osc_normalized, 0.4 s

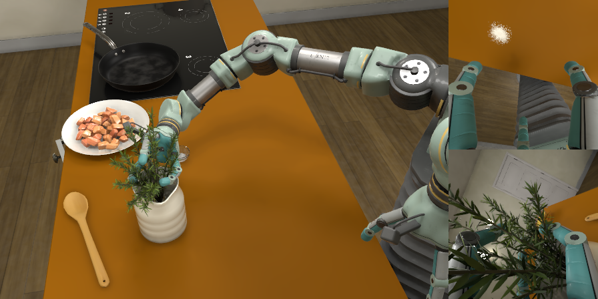R 492 -624 207, 90 43 9, 3 13 -99, 61, tips 0 -40 147, 33 19 146, -33 18 146. L 447 -72 299, 0 0 -100, 0 -100 0, 142, tips 0 82 147, 71 -41 147, -71 -41 147. Camera 924 -91 892, -59 -44 -68, -58 82 -2

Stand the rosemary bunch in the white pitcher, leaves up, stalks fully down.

[-0.052, -0.022, 0.011, 0.000, 0.000, 0.000, -0.86, 0.000, -0.198, 0.001, 0.269, 0.170, 0.023, -0.270, 0.143, 0.010, 0.000, 0.000, 0.000, 0.000, 0.000, 0.000, -1.00, 0.000, 0.000, 0.000, 0.000, 0.000, 0.000, 0.000, 0.000, 0.000]
